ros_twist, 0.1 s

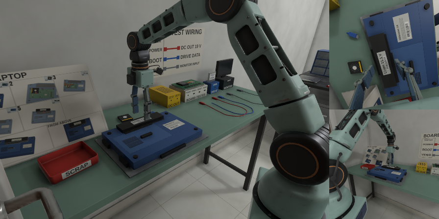R 570 -169 83, 0 0 -100, -94 34 0, 70. Base. Camera 122 442 440, 44 -80 -42, -87 -49 3

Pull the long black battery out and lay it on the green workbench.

twist: {linear: {x: 0.000, y: 0.000, z: -0.040}, angular: {x: 0.00, y: 0.00, z: 0.00}}
gripper: {position: 0.070}
cmd_vel: {linear: {x: 0.000, y: 0.000}, angular: {z: 0.00}}
